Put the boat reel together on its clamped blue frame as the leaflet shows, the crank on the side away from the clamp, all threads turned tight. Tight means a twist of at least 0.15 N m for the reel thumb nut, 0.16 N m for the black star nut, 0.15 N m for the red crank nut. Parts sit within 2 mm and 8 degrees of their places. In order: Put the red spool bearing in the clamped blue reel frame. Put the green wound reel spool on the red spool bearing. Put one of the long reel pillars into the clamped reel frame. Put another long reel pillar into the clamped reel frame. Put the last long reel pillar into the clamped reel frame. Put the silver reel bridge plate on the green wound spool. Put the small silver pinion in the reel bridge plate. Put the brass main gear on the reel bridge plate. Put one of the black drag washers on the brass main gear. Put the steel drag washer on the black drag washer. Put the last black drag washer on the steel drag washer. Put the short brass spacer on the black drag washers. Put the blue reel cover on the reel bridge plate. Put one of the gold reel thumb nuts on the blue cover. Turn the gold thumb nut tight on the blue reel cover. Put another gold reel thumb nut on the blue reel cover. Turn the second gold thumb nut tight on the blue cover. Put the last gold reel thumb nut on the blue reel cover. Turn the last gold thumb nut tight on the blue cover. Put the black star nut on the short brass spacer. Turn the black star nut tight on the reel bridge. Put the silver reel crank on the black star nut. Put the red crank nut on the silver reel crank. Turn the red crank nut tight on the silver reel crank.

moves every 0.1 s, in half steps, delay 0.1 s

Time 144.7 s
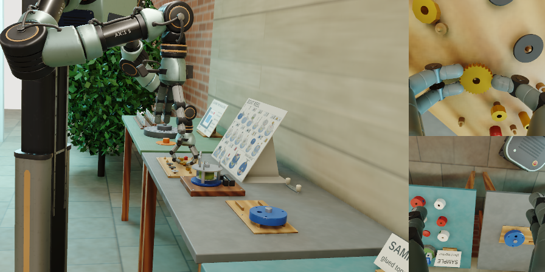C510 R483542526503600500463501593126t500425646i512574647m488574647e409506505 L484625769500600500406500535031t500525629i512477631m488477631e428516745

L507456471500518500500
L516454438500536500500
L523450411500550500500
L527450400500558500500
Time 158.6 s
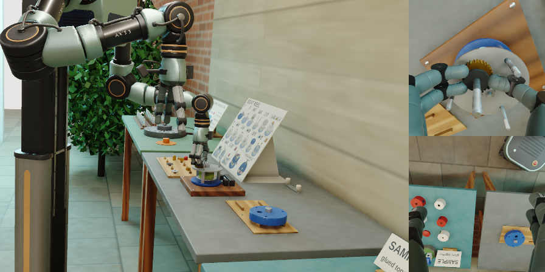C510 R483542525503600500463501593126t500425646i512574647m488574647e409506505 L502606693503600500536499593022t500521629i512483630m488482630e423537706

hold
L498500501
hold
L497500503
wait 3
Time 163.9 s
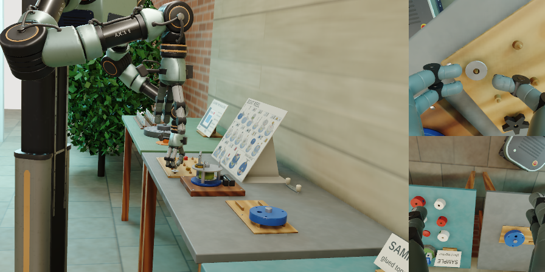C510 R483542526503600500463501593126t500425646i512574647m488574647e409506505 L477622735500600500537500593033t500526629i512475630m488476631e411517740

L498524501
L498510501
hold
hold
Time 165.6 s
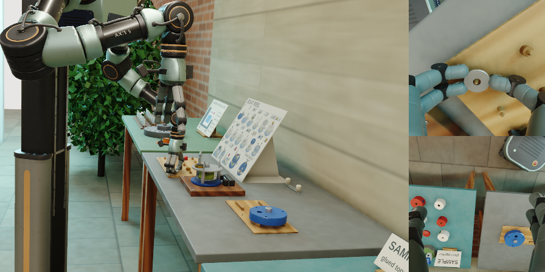C510 R483542526503600500463501593126t500425646i512574647m488574647e409506505 L477626735500600500537500593022t500522629i512483630m488482630e412521736

L498496501m500503499
L498484501
L500468497
L512446480
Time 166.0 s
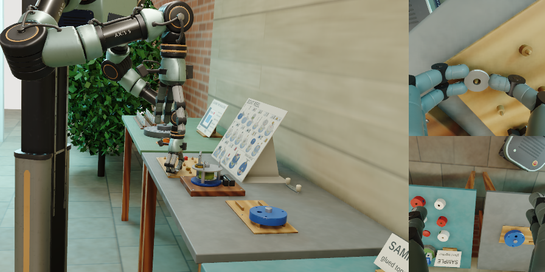C510 R483542526503600500463501593126t500425646i512574647m488574647e409506505 L477625735500600500537500593022t500522630i512483630m488482631e412521737

L527434460
L540426441
L546424431t500497498m500503498
L548424427m500504498
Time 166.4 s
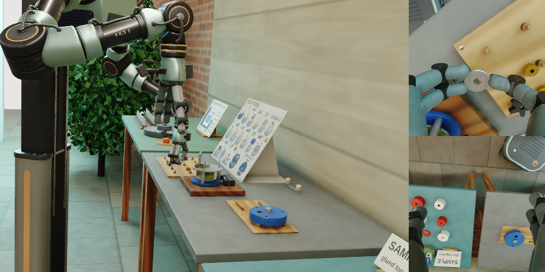C510 R483542526503600500463501593126t500425646i512574647m488574647e409506505 L482613728500600500537500593022t500522630i512483630m488482631e412518740

L547428428500498500500t500496498i500503499
L548428427
L549434424
L553448420
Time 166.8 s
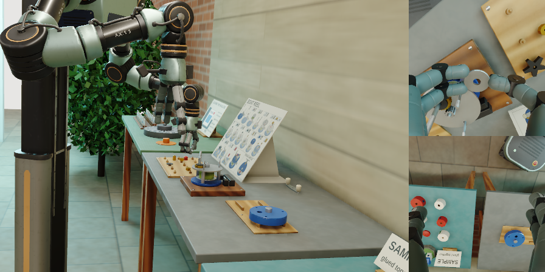C510 R483542526503600500463501593126t500425646i512574647m488574647e409506505 L492598712500600500537500593021t500521629i512483630m488482631e417524734

L553464420
L545482432500498500500
L531496449
L515502474
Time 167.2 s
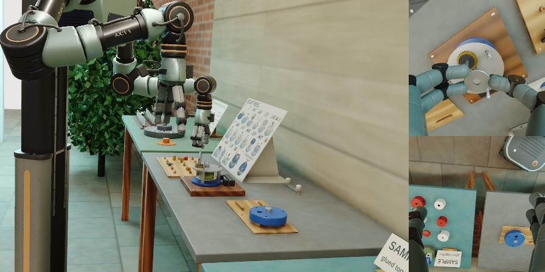C510 R483542525503600500463501593126t500425646i512574647m488574647e409506505 L503590697500600500536500593021t500521629i512484630m488482631e426535715

hold
hold
L497498503
L496500501
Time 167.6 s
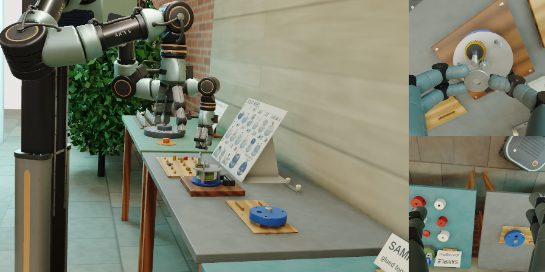C510 R483542526503600500463501593126t500425646i512574647m488574647e409506505 L505590693500600500536500593021t500521629i512484630m488482631e427536710

L486512501499500498500
L476524502497500500500
L478526502497500500500
L490524503
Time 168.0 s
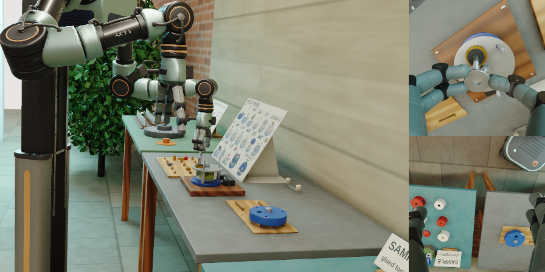C510 R483542525503600500463501593126t500425646i512574647m488574647e409506505 L503593693500600499536500593021t500521629i512484630m488482631e425536710

L497534503
L498548501
L500548500
L500538500
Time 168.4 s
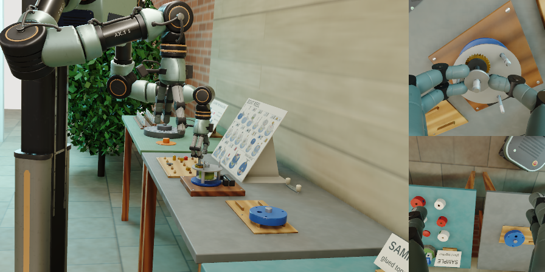C510 R483542526503600500463501593126t500425646i512574647m488574647e409506505 L502600693500600499536501593021t500521629i512484630m488482631e423537709

L498520501
hold
hold
hold
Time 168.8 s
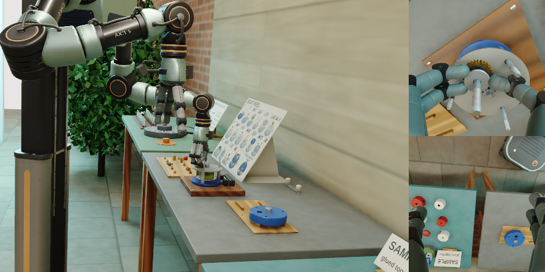C510 R483542525503600500463501593126t500425646i512574647m488574647e409506505 L502606693500600499536501593021t500521629i512484630m488482630e424537707

hold
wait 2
L498500504
hold
hold
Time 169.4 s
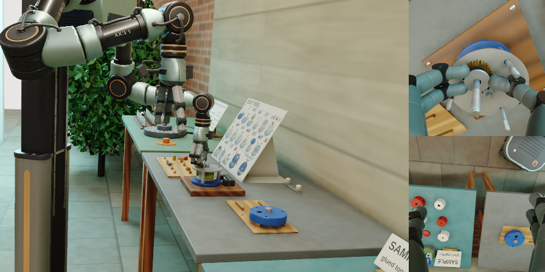C510 R483542525503600500463501593126t500425646i512574647m488574647e409506505 L502606693500600499536501593021t500521629i512484630m488482630e424537707

L498500501
hold
Lt500498500i500501500m500502500
Lt500499500i500501500m500501500
Lt500502500i500498500m500498500
Lt500503500i500497500m500497500
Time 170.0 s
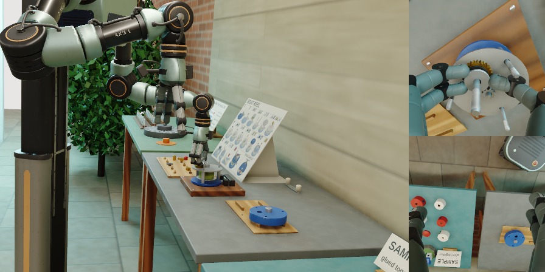C510 R483542525503600500463501593126t500425646i512574647m488574647e409506505 L502605693500600499536501593022t500522630i512484630m488482630e424537707

Lt500504500i500495500m500496500
Lt500504499i500495500m500496500
Lt500502499m500495500
Li500496500m500497500
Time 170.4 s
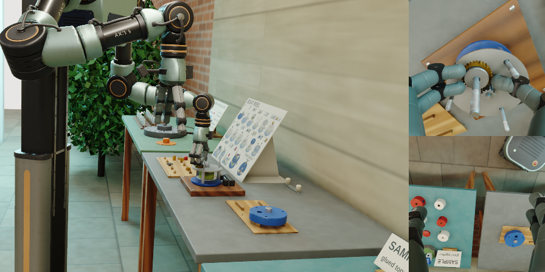C510 R483542526503600500463501593126t500425646i512574647m488574647e409506505 L502606693500600499536501593030t500526629i512479630m488478630e424537707

Lt500499500
hold
Lt500499501
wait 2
L498472501
L498444504
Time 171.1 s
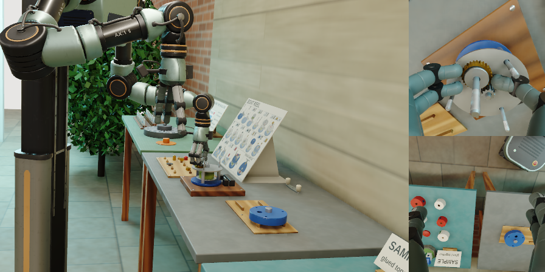C510 R483542525503600500463501593126t500425646i512574647m488574647e409506505 L502606693500600499536501593032t500525630i512476630m488476630e424537707

L493422516
L484418531
L468452562
L457492592
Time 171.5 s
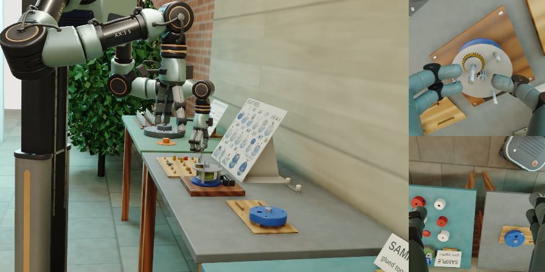C510 R483542525503600500463501593126t500425646i512574647m488574647e409506505 L500592696501600499536501593032t500525630i512476630m488476630e423534716

L451524608
L452538605
L452544602
L453544603
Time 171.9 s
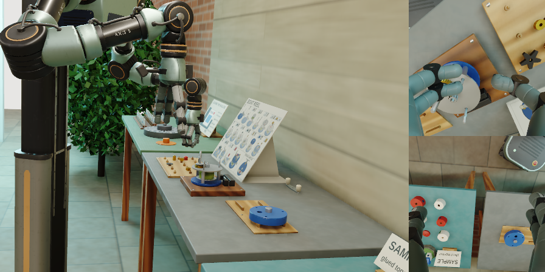C510 R483542526503600500463501593126t500425646i512574647m488574647e409506505 L491594716500600499536501593032t500525630i512476630m488476630e418518741

L455542602502498499500
L452542602
L450544603
L450544603501500502500
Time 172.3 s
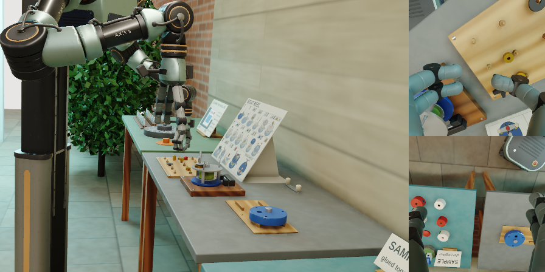C510 R483542526503600500463501593126t500425646i512574647m488574647e409506505 L482603737500600499535501594032t500525630i512476630m488476630e416503754

L454542598
L455540597t500501500i500499500m500499500
L461532579
L472522554
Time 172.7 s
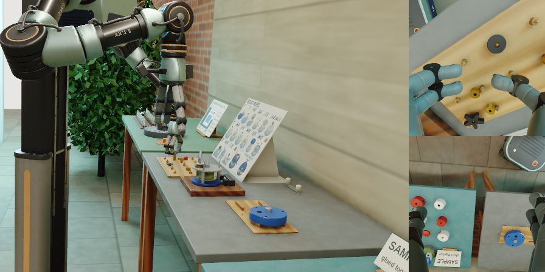C510 R483542526503600500463501593126t500425646i512574647m488574647e409506505 L473613758500600499535501594033t500525630i512476630m488476630e416499756

L486512527
hold
hold
hold
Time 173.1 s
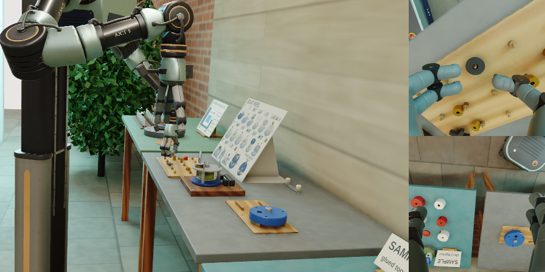C510 R483542526503600500463501593126t500425646i512574647m488574647e409506505 L469616766500600500535500594034t500526630i512475630m488475630e416500756

hold
hold
L497498497
hold
hold
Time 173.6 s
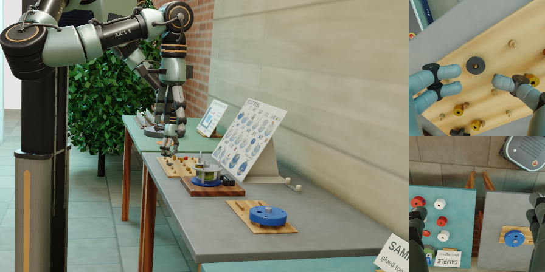C510 R483542526503600500463501593126t500425646i512574647m488574647e409506505 L469616765500600500535500594034t500526630i512475630m488475630e415500756

hold
L498520501
L498542501
L499550498
